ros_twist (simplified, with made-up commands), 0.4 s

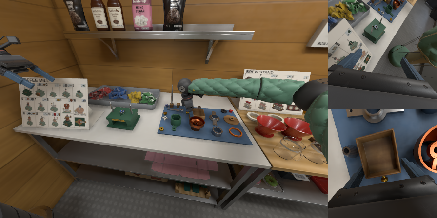R 771 -34 30, 3 -34 -94, -100 -8 0, 104. L 470 635 312, 19 -67 -72, -89 -42 15, 110. Camera 145 25 486, 80 18 -58, 22 -98 0

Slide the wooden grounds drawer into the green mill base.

right_twist: {linear: {x: 0.000, y: -0.001, z: 0.008}, angular: {x: 0.00, y: 0.00, z: 0.00}}
right_gripper: {position: 0.077}
left_twist: {linear: {x: 0.000, y: 0.000, z: 0.000}, angular: {x: 0.00, y: 0.00, z: 0.00}}
left_gripper: {position: 0.110}
